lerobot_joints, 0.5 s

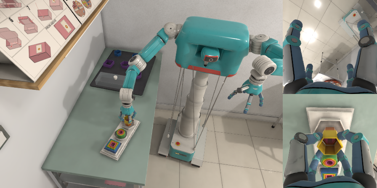R joints 46 38 -28 58 51 -92 -28, 557 -391 933, 1 0 -100, 77 64 1, 43, tips 0 -28 123, 28 0 123, 0 29 123, -28 0 123. L joints 87 54 -60 94 -81 104 -31, 474 213 1223, 0 0 -100, 0 -100 0, 126, tips 0 73 123, 73 0 123, 0 -73 123, -73 0 123. Torso joints 580. Base. Camera 1292 -54 1929, -68 -23 -69, -33 94 1
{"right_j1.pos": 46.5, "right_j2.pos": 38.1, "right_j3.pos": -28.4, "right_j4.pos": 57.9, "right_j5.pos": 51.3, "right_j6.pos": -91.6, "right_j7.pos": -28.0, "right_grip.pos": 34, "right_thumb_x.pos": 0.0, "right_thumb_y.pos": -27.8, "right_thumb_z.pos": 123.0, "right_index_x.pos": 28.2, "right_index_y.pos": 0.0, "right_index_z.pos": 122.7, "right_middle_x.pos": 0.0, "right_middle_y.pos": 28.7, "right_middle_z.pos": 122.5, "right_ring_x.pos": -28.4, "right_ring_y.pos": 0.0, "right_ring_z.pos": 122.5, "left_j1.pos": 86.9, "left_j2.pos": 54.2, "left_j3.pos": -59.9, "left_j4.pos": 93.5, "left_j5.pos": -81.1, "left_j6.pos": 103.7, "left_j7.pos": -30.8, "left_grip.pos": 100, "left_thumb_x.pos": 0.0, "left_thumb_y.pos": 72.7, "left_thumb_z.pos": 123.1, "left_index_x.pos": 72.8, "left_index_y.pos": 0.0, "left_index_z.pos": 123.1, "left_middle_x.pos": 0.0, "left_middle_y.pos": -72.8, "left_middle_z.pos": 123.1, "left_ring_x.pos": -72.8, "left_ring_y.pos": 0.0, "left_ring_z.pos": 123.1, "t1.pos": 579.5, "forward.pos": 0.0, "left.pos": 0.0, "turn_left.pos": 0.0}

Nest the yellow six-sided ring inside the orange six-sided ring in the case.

{"right_j1.pos": 45.9, "right_j2.pos": 35.9, "right_j3.pos": -29.1, "right_j4.pos": 53.1, "right_j5.pos": 50.1, "right_j6.pos": -87.5, "right_j7.pos": -29.1, "right_grip.pos": 22, "right_thumb_x.pos": 0.0, "right_thumb_y.pos": -16.1, "right_thumb_z.pos": 119.0, "right_index_x.pos": 11.4, "right_index_y.pos": 0.0, "right_index_z.pos": 116.4, "right_middle_x.pos": 0.0, "right_middle_y.pos": 12.4, "right_middle_z.pos": 116.9, "right_ring_x.pos": -12.6, "right_ring_y.pos": 0.0, "right_ring_z.pos": 116.9, "left_j1.pos": 86.9, "left_j2.pos": 54.2, "left_j3.pos": -59.9, "left_j4.pos": 93.6, "left_j5.pos": -81.1, "left_j6.pos": 103.8, "left_j7.pos": -30.7, "left_grip.pos": 100, "left_thumb_x.pos": 0.0, "left_thumb_y.pos": 72.7, "left_thumb_z.pos": 123.1, "left_index_x.pos": 72.8, "left_index_y.pos": 0.0, "left_index_z.pos": 123.1, "left_middle_x.pos": 0.0, "left_middle_y.pos": -72.8, "left_middle_z.pos": 123.1, "left_ring_x.pos": -72.8, "left_ring_y.pos": 0.0, "left_ring_z.pos": 123.1, "t1.pos": 579.6, "forward.pos": 0.0, "left.pos": 0.0, "turn_left.pos": 0.0}
